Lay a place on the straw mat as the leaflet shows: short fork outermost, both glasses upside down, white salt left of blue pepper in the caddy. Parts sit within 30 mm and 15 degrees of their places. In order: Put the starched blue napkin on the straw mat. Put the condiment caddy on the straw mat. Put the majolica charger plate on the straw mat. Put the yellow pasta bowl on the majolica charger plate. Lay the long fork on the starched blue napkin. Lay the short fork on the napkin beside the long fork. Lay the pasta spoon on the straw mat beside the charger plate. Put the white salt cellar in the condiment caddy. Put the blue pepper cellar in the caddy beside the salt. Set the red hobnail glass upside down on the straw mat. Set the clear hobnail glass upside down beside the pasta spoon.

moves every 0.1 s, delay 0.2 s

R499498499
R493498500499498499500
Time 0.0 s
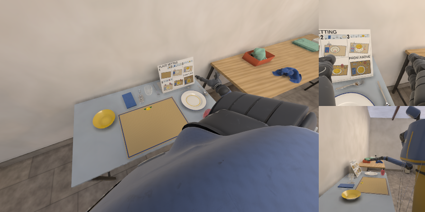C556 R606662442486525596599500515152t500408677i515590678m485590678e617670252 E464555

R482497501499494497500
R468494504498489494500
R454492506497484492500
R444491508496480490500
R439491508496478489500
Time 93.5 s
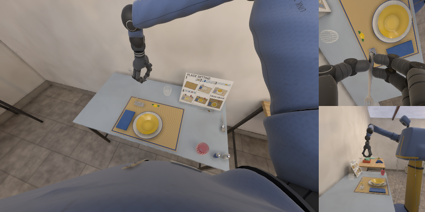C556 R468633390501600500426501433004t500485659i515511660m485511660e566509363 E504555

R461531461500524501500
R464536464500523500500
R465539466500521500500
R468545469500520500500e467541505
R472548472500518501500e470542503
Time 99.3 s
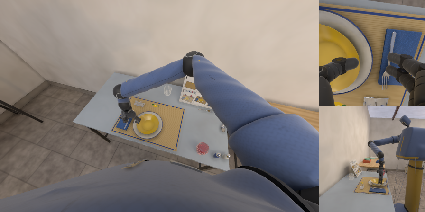C556 R447707353496600505403495525067t500456672i515546676m485545676e552580367 E504555

R557491515504498501500e562486499
R557493515504499501500t500499499e563486496
R557495515504499501500t500498500e563490492
R558496515504498501500e563488489
R557497514504498501500
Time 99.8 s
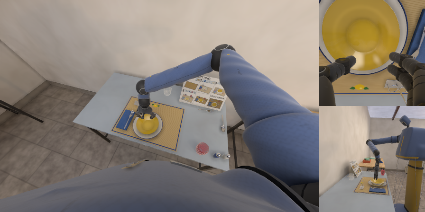C556 R481702363492599513403489521071t500453676i515547678m485547678e585572366 E504555

R558498515505498500500
R558499515505498500500e561494479
R557499515505498500500e560491477
R558500516505499500500e558492474
R558502515505499500500e557496470
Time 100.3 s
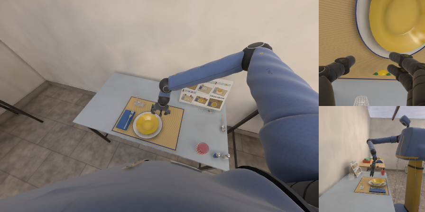C556 R507702370490598520402487517072t500452677i515547678m485547678e615567357 E504555

R556502515506498500500e555496468
R557502515506498499500e554497466
R557504515505499499500e548497466
R557505514505499499500e546498464
R557506515505499499500e545498463
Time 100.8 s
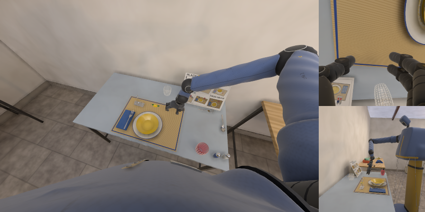C556 R540704380490595529402486512072t500452677i515547678m485547678e642565341 E504555

R557507515505499499500e539500463
R557509515505499498500e537501464
R556509515505499498500e536508461
R555510514505499498500e534516458
R554510514504499499500
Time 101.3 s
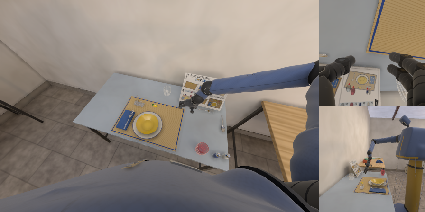C556 R567708387491593536401487509072t500452677i515547678m485547678e662565323 E504555

R549510512504499499500
R537508510504500499500
R525506506
R512501503501500499500
hold
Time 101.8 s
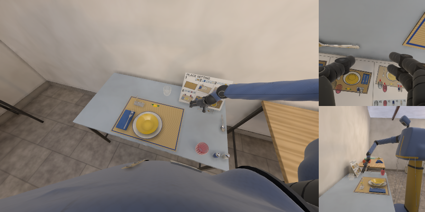C556 R591714394492591541401488507072t500452677i515547678m485547678e672569309 E504555

hold
hold
hold
R499499499
R498499499
hold
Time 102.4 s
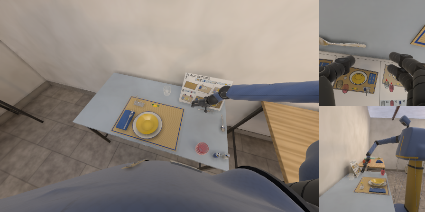C556 R594714395493591541401489507072t500452677i515547678m485547678e672569308 E504555

R498498500
hold
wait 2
R499499500
R500501501
R500503502
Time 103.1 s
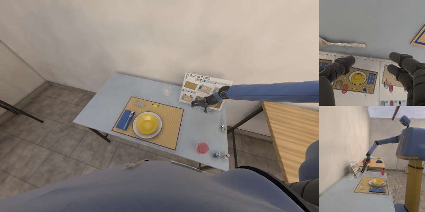C556 R593714395493591541401489507072t500452677i515547678m485547678e672569308 E504555

R500504502
R501503502e498500503
R501503502
R501503502
R501504501
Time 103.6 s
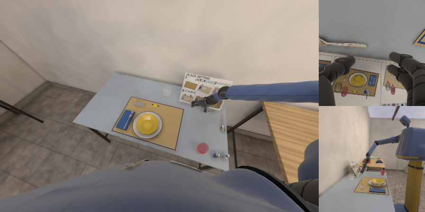C556 R594717397493591541401489507072t500452677i515547678m485547678e671570310 E504555

R501504501501500500500
R500504501
R500504501
R500504501
R500504500
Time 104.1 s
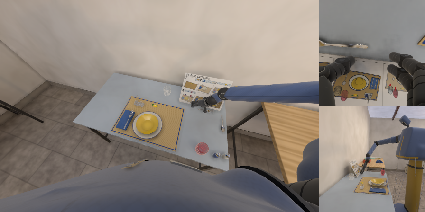C556 R595719398493590542401489507072t500452677i515547678m485547678e670571310 E504555

R499504500
R499504500
R499505499
R499505499
R499504499
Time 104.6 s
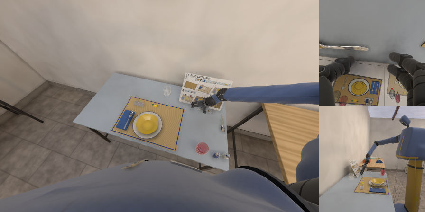C556 R595723398493590542401489507072t500452677i515547678m485547678e670573311 E504555

R499504499
R499498499
hold
hold
hold
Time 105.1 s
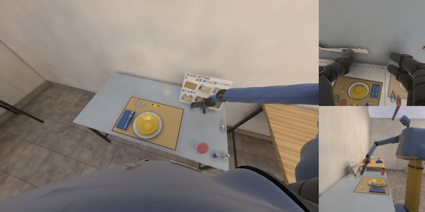C556 R595724398493590542401489507072t500452677i515547678m485547678e669574311 E504555

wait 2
R498498495
R497497490
R496497486
R496498484
R496499483
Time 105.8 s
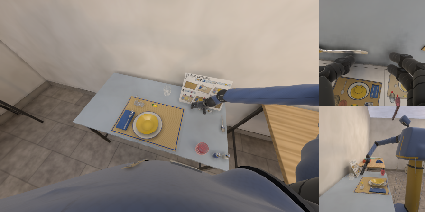C556 R594723395493590542401489507072t500452677i515547678m485547678e671574309 E504555

R496499484
R496499486e502499497
R497498488e501499498
R497492494
R499486499
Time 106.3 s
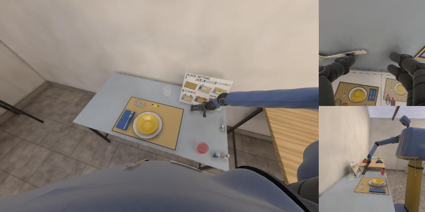C556 R593724388493590542401489507072t500452677i515547678m485547678e672574307 E504555

R500480502
R499478500
R498479498
R498482497
R498488497
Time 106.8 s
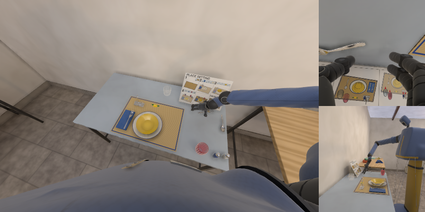C556 R592715387493590542401489507072t500452677i515547678m485547678e675570304 E504555

hold
hold
hold
R500499499499495496500t500506491i500492487m500492487e496496507
R500500499498490493500t500511486i500488482m500488482
R500500500497483489500t500512484i500489485m500489485
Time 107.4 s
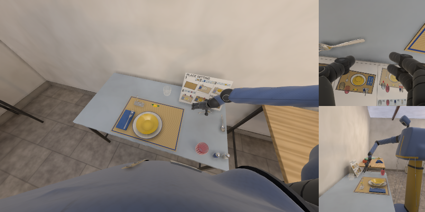C556 R592712387493591542401489506071t500452676i515546678m485546678e675568304 E504555

R501501499495477486500t500510490i500490493m500490493e490497516
R502501499494472485500i500490498m500490498e489500515
R503501498493471485500i500494499m500494499
R504502498492470486500t500502500i500495500m500495500
R505502498491470487500t500505500i500495500m500495500e488497517
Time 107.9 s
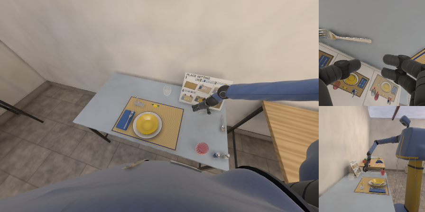C556 R594714386499595532408511463035t500469658i515526660m485526660e670566312 E504555

R506503497491469489500t500506500m500496500e492503510
R507503497491469490500
R507503496491469492500t500504500
R507503497491468494500t500499500i500499500m500499500e492498510
R508503497491468495500t500501499i500498499m500497499e495505505
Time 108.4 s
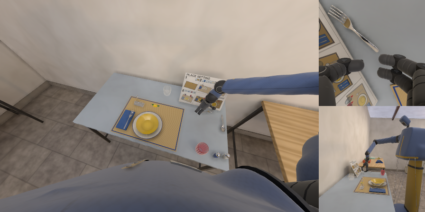C556 R597716385503598519440517421025t500474659i515522660m485522660e665564318 E504555

R508504497491468496500i500499500m500499500
R507504497491469498500t500502500i500501500m500501500
R506504498492472500500e497509502
R505502498494478500500e500512498
R504502497497485500500e499507500
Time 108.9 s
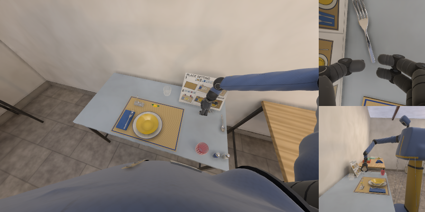C556 R602719383501600503499503400022t500476658i515521660m485521660e663565321 E504555

R500500499499492500500e498499503
R499499499
hold
hold
hold
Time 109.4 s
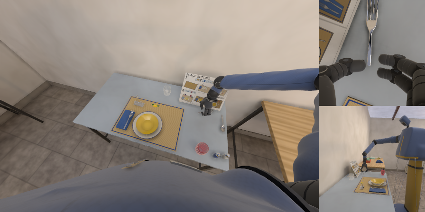C556 R603719383501600500513500401023t500477658i515522660m485522660e663566321 E504555

R500501500
R500503501
R501504502500501501500
R501503502
R501503502
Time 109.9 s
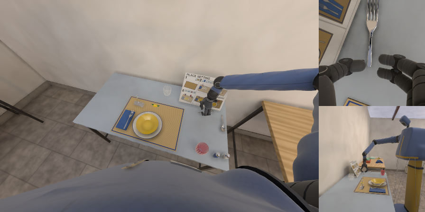C556 R603721383500600500513500401023t500477658i515522660m485522660e662567322 E504555

R500503501
R500504501
R500504500
R499504500
R499505500
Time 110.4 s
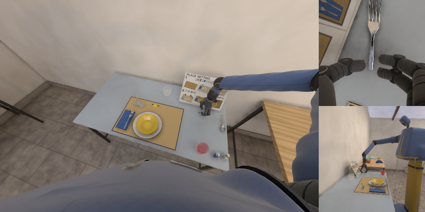C556 R604723384500600500512500401023t500477658i515522660m485522660e662568322 E504555

R499505500
R499505499
R499504499
R499504499
R499504499
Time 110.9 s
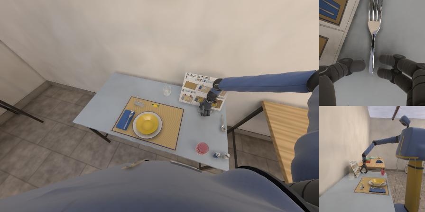C556 R604727384500600500512500401023t500477658i515522660m485522660e661570323 E504555

R499504499
R499504499
R499505499
R499505499
R500504499
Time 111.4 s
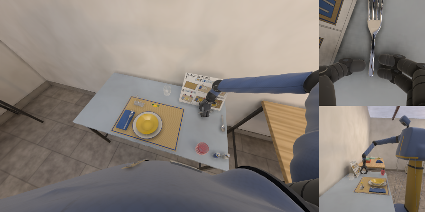C556 R604730384500600500512500401023t500477658i515522660m485522660e660572323 E504555

R499498499i500500501m500500501
Rt500500501
hold
hold
hold
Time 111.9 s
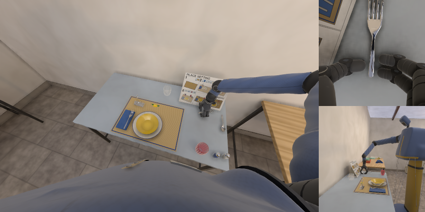C556 R604730384500600500512500401022t500477659i515522660m485522660e660572323 E504555

hold
R500499499t500505500i500495500m500495500
hold
Rt500505500i500495500m500495500
Rt500503500i500495500m500495500
Rt500503500i500495500m500495500
Rt500503500i500495500m500495500
Rt500504500i500495500m500495500
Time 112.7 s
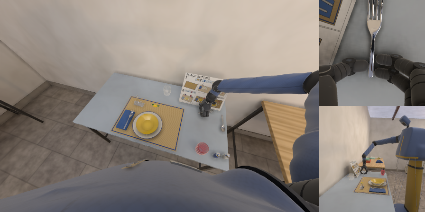C556 R604730384500600500512500401010t500483659i515515660m485515660e660572323 E504555

Rt500504500i500495500m500495500
Rt500500499i500500499m500499500
Rt500501498i500499498m500498498
Rt500502498
Rt500503499i500498500m500497499
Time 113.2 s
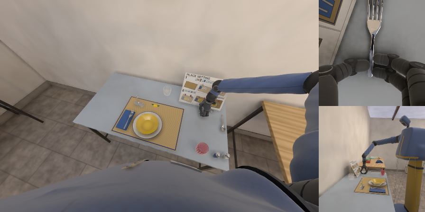C556 R604730384500600500512500401004t500485659i515511660m485511661e660572323 E504555

Rm500497499
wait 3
R499495500499501500500
R499492500
R499489500
R498488499
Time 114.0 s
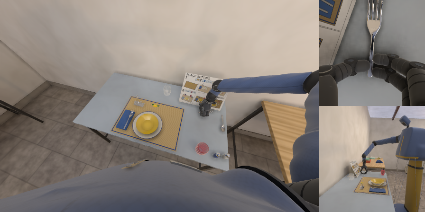C556 R604728384500600499511499401002t500485659i515510660m485511660e660572323 E504555

R498484500
R497480500t500503499i500497499
R491479499500499499500
R484481497500497499500
R478484496500496500500
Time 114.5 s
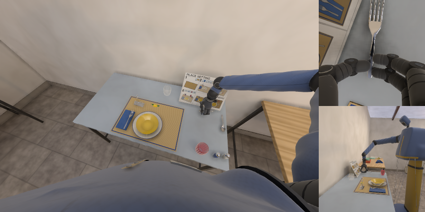C556 R603721385500600500512500401001t500486659i515510660m485510660e662568322 E504555

R473485496500496500500e492493510
R463486494500494500500
R452484493500492500500
R444483491499490500500
R441484491499490499500e471497528
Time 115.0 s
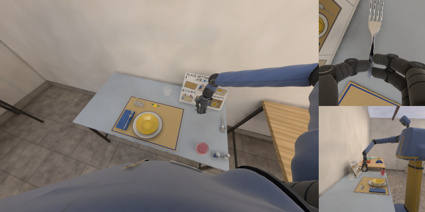C556 R586713382500600500521500402001t500486659i515510660m485510660e657564328 E504555

R440486491500490499500e468497529
R440488491500490500500e466500528
R438490490499491501500e463503528
R438491490499491500500e461504528
R439492490500491500500e459504527
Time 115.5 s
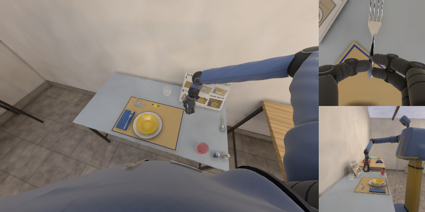C556 R556707378500600500538500408001t500486659i515510660m485510660e640563342 E504555

R439493490500491500500e457504526
R439494490500491500500e456502525
R439494490500491500500
R438495491500491500500
R438495491500491500500
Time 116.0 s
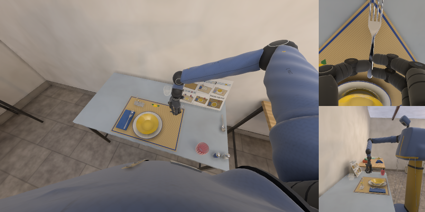C556 R522704372500600499554499416001t500486659i515510660m485510660e617564356 E504555

R439496490500491500500e448506518
R438496490500492501500e446504516
R438497490500492501500
R439497491501492500500
R439498490501491500500
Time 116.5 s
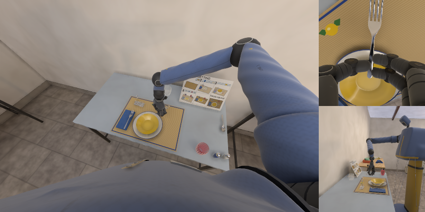C556 R493703368500600499566499424001t500486659i515510660m485510660e589567366 E504555

R439497490500491500500
R439498490500491500500e442504504
R438498490501491500500e441503502
R439499490501490501500e442502500
R439500490501490501500e443504497
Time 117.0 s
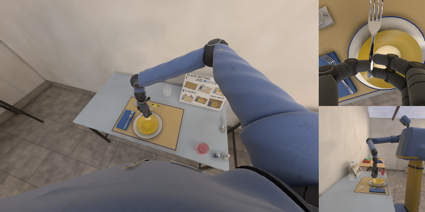C556 R462703364501600499577499436001t500486659i515510660m485510660e558570369 E504555

R439501491501490500500
R439503491500489500500
R439507490500487500500
R442510491501486501500
R451516492501486501500e451517484
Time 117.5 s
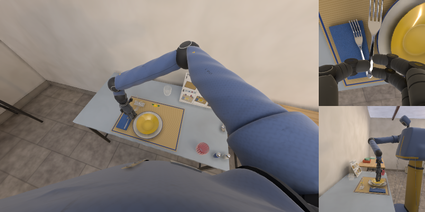C556 R431704359501600499588499453001t500486659i515510660m485510660e527571365 E504555

R462521494501488501500e465530484
R476525495501491501500e481531487
R488526497501495501500e490533489
R496523499501498501500i500497498m500498500e499531492
R500521499e501528493
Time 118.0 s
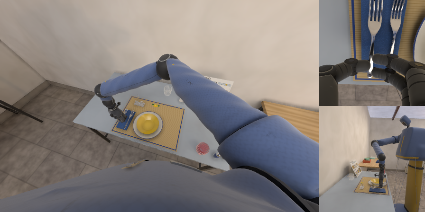C556 R413715357501600499596499470001t500486659i515510660m485510660e511584357 E504555

R502516499
R501510499
R501509499
R501508499
R501505499
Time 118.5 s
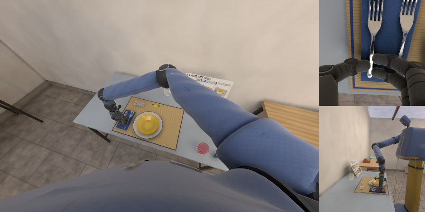C556 R413724357500600500596500471001t500486659i515510660m485510661e510592355 E504555

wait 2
Rt500504498m500496497
Rt500503498i500498499m500497498
Rt500501500i500499500m500499500
Rt500499500i500501500m500501500
Rt500498500i500502500m500503500
Rt500496500i500504500m500504500
Rt500495500i500505500m500505500
Rt500497499i500505500m500507499
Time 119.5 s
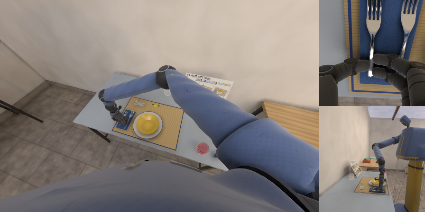C556 R413726357500600500596500471006t500484659i515512659m485512661e510593355 E504555

Rt500499499m500506499
Rt500501500i500502501
Rm500500499
Rm500498500
hold
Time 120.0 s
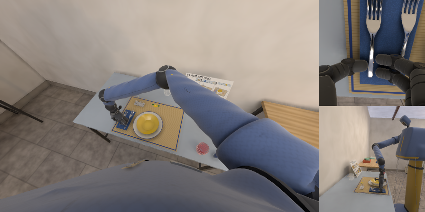C556 R413726357500600500596500471013t500482659i515517660m485518660e511593355 E504555

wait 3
R501499499
hold
hold
R501499499
hold
R501498499
R500494499
R500489500
R500485500500499499500
R502482499501500500500
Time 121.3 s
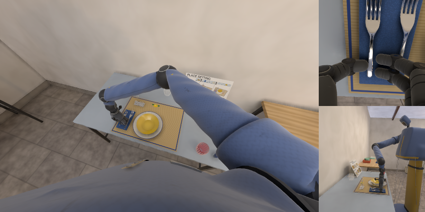C556 R413724357500600500596500471013t500482659i515517660m485517660e511592355 E504555

R508478498502503502500
R518475499503506503500t500496500i500504500m500504500
R529476499505510505500t500495500i500505500m500505500
R538480498506514507500m500504500
R548482498508517510500
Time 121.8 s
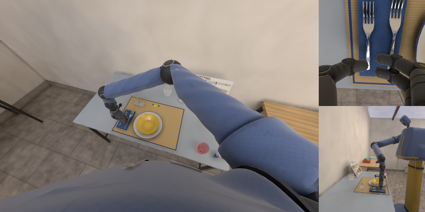C556 R420713357496600505593505463019t500478659i515520660m485520660e523587361 E504555

R554482498510520511500
R559483497511522512500
R561484497511523512500
R562486498509523511500
R561488498508523511500e566503494
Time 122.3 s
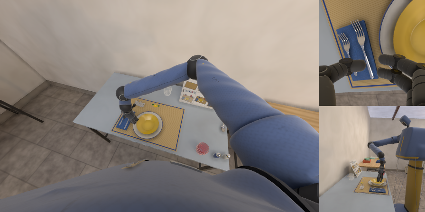C556 R443705357483596524574528439022t500477659i515522660m485522660e560587365 E504555

R562490498507524510500
R561492498506524509500
R562494498505524509500
R561496499504524508500e553506484
R563497499503524508500e551503482
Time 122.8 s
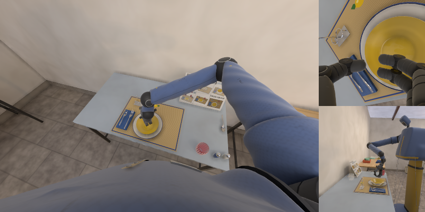C556 R475698357480587544536548420022t500477659i515522660m485522660e592589361 E504555

R562497499503524508500e550503480
R562499499502525507500
R561499499501525507500
R561500499500524507500
R561501499500524507500e552500470
